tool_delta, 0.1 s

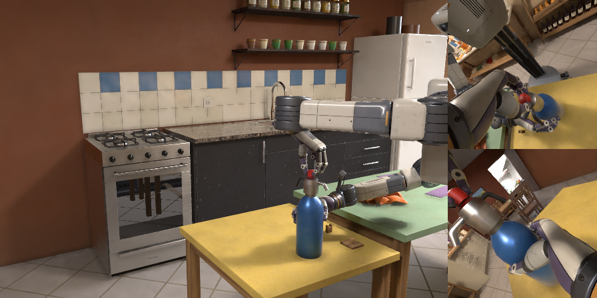R 294 501 1301, -35 21 -91, -93 0 36, 86, tips 15 -1 125, 21 103 125, 4 97 126, -12 98 123, -28 95 107. L 291 340 1299, 0 100 -1, -78 1 63, 17, tips 15 -30 124, 24 -61 124, 6 -62 125, -10 -43 56, -22 -42 51. Base. Camera 641, 0 20 98, 100 1 0

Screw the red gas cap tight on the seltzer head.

R500500500500500500484t500530500i499491502m499488499r500495501l500501499 L500499500500500488501t500502500i500498500m501499500r500501500l501500500 B500500500
